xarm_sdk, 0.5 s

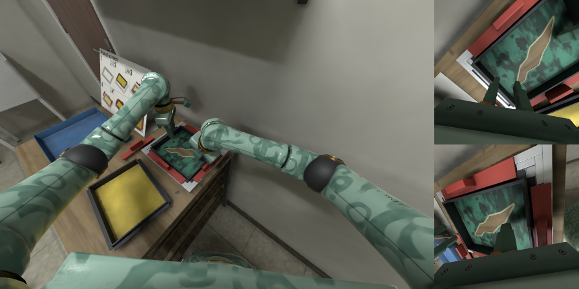R 487 110 33, 24 36 -90, -50 -75 -44, 0. L 573 234 73, 0 0 -100, -100 -8 0, 30. Base. Camera 153 6 522, 63 5 -77, 8 -100 0
right.set_servo_cartesian([486.5, 110.5, 32.7, -154.0, 0.0, -33.7])
right.set_gripper_position(0)
left.set_servo_cartesian([573.2, 234.3, 73.2, 180.0, 0.0, -85.4])
left.set_gripper_position(232)
base.move(0.0, 0.0, 0.0)

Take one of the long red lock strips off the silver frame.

right.set_servo_cartesian([486.2, 110.4, 32.6, -154.0, 0.0, -33.7])
right.set_gripper_position(3)
left.set_servo_cartesian([606.5, 128.5, 73.2, 180.4, -0.1, -119.8])
base.move(0.1, -0.1, 0.0)
